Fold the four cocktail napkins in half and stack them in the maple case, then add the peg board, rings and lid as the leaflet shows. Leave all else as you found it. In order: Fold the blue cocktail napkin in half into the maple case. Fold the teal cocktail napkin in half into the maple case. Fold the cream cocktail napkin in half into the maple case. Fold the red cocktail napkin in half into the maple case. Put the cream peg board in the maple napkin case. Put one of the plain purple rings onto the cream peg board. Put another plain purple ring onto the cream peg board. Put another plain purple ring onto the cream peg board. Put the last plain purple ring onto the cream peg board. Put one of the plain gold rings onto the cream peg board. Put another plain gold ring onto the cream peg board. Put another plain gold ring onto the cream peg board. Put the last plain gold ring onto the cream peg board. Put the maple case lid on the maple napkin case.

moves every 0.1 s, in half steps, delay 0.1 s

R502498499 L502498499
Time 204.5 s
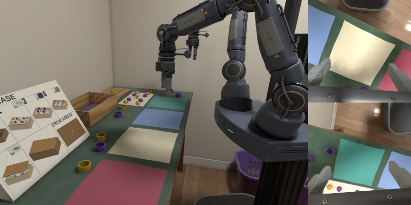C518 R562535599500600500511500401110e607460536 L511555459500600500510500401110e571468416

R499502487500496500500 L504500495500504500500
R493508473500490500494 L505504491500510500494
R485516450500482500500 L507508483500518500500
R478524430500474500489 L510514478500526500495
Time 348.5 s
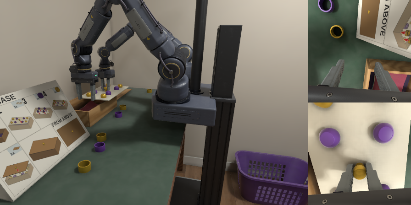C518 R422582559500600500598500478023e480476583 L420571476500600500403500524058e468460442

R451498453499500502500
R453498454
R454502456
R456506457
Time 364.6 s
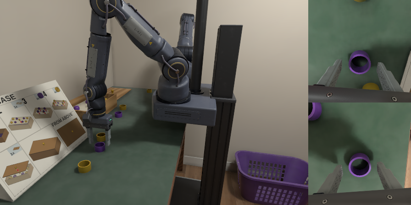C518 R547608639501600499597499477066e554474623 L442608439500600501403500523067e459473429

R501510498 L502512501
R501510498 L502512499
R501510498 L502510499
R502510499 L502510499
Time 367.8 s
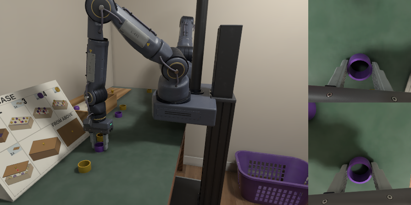C518 R548613640500600500597500476043e554478625 L442613439500600500403500523043e454477432

hold
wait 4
R502482499 L502482499
R501464496 L502464501
R494444492 L501446504
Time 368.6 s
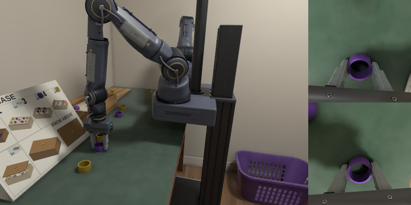C518 R547612640500600500597500476043e554477625 L442612439500600500403500523043e455476432

R481434486 L501436511
R462436481 L500438521
R445444474 L500446531
R434456469 L500460537
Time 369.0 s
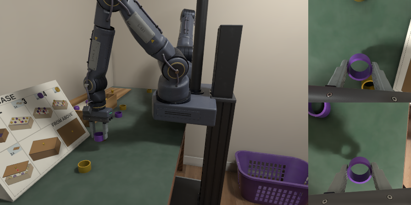C518 R543600638500600500597500477043e553466616 L442600441500600500403500523043e465467430

R429458466 L499464541
R425460465 L498464543
R427464463 L499468541
R424470460 L496472543
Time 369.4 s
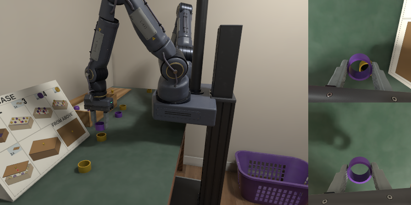C518 R529591631500600500597500476043e546459609 L442592449500600500403500523043e469462433

R426478461 L496480545
R423488458499498502500 L493486546
R423492456 L492492545
R422494453 L490494545
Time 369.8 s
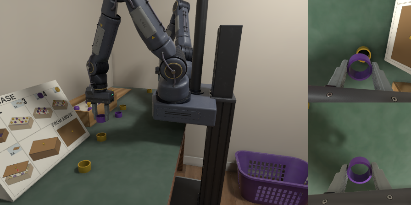C518 R513586623500600500597500477043e540456605 L441588459500600500403500524043e470460437

R422494453 L490494545
R423494456 L492494545
R420494453 L491494547
R423494456 L492494545
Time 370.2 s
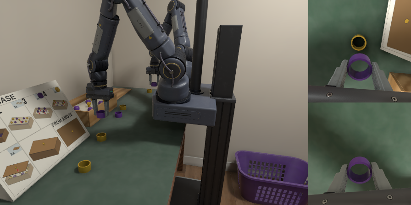C518 R497585614500600500597500477043e531457604 L439587468500600500403500523043e468460442

R422494453 L492494545
R422494453 L492494545
R422494453 L492494545
R423494456 L492492545
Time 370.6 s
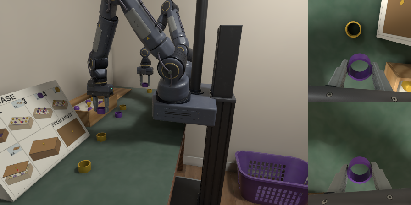C518 R481584605500600500597500477043e521459603 L436586478500600500403500523043e465461447

R421492455 L491492547
R421492455 L492494545
R422494453 L490494545
R422494453 L490494545
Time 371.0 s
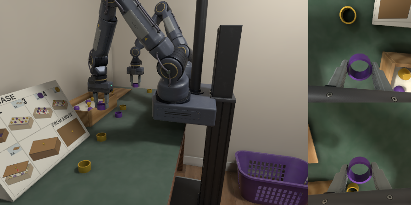C518 R464583596500600500597500477043e511461601 L434584487500600500403500523043e463461453

R421494455 L486494544
R421496455 L482496541
R422498453 L475498539
R423500456 L471500536
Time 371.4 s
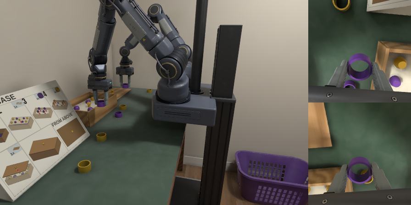C518 R448582587500600500597500477043e500466598 L431583496500600500403500523043e461463458

R421500455 L467500536
R421500455 L466500534
R421500455 L464500533
R421500455 L466500534
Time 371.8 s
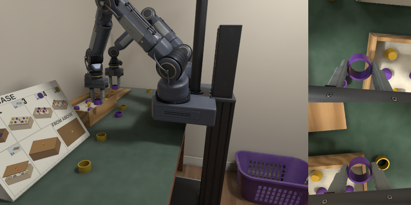C518 R431583578500600500597500477043e489472593 L424584504500600500403500523043e457467462

R421500457 L466500534
R421500455 L465498536
R423502456 L465500536
R423504456 L467502536
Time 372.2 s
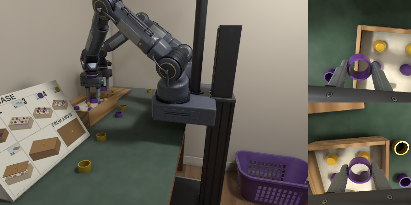C518 R415583569500600500597500477043e478480586 L417584511500600500403500523043e453472467

R426506459 L468506533
R434512461 L472512532
R446518468 L479518530
R466520480 L487520523
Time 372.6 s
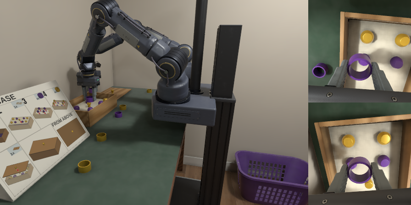C518 R399585560500600500597500477043e468492577 L410585518500600500403500523043e450477472

R480518488 L493518517
R493510496 L500510508
R499502498
hold
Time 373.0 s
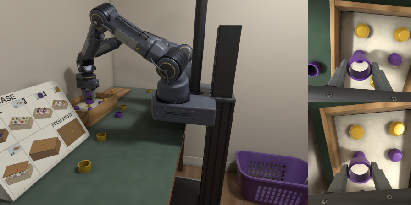C518 R394589557500600500597500477043e465498573 L408589522500600500403500523043e448481475

hold
R502500501
R501504502 L502502501500498500500
R501508504501502498500 L501506502
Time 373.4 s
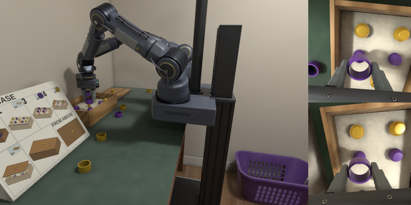C518 R394589557499600500597501477043e465498573 L408589522500600500403500523043e448481475

R501508502 L503510503
R502508501 L502510501
R502510501 L502510499
R502512501 L502510499
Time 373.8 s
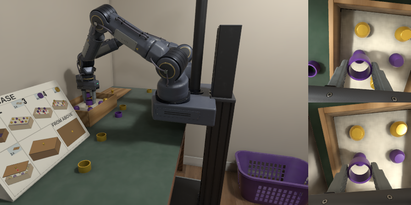C518 R394591558500600500597500476043e464500573 L408591522500600500403500523043e447482476

R502510499 L502510499
R502510499 L502510499
R502510499 L502510501
R502510501 L502510501
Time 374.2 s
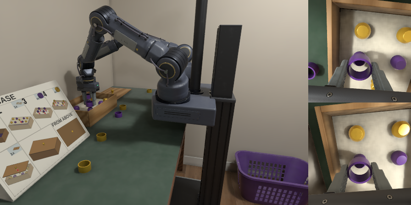C518 R394594558501600500597500476043e463502573 L408594522500600500403500523043e447484477

R502510501 L502510501
R502510501 L502510499
R502510499 L502510499
R502510499 L502510499
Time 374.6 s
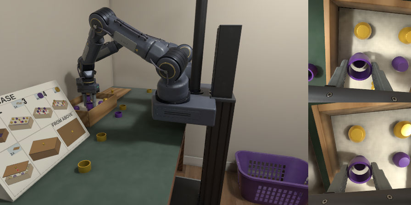C518 R394596558500600500597500476043e463503573 L408596522500600500403500523043e446485477

R502510501 L502508501
R502510501 L502508501
R504510501 L502510501
R502510501 L502510501
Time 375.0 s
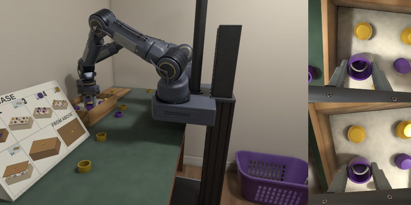C518 R394598558500600500597500476043e463505573 L408598522500600500403500523043e445486478

R502508501 L502508501
R502508499 L501506498
R502506499 L501506498
R502504499 L502504499
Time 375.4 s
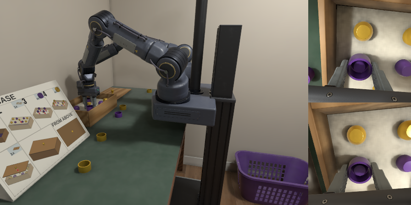C518 R394601558500600500597500476043e462506573 L408600522500600500403500523043e445488478

R502502501 L502504499
R502502501
L502502501
L502500501
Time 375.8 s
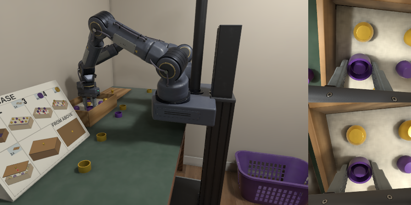C518 R394601558500600500597500476043e462507572 L408601522500600500403500523043e444488478

hold
hold
R502498499500500500510 L502498499500502500510
R502498499499500502511 L502498499502502501511
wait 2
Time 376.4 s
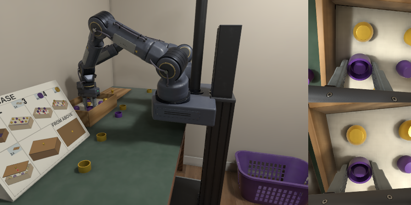C518 R394601558500600500597500476043e462507573 L408601522500600500403500523044e444488478

hold
hold
R502496501 L502496501
R502492501 L502492501
R502484501 L502486501
